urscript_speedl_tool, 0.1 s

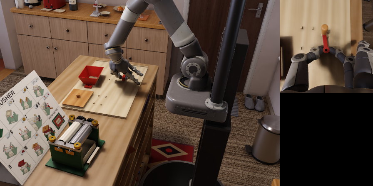R -69 828 1499, 18 86 47, 96 -6 -26, 16, tips 0 -21 175, 30 106 171, 0 18 178, -30 99 175. Base. Camera 877, 2 53 85, 100 -4 0

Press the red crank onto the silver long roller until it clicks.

speedl(in_tool([0.001, 0.002, -0.005, 0.00, 0.00, 0.00]), a=5)
rq_move(254)
set_thumb([0.000, 0.000, 0.000])
set_index([0.000, 0.000, 0.000])
set_middle([0.000, -0.019, -0.009])
set_ring([0.000, 0.000, 0.000])
set_base([0.000, 0.000, 0.00])
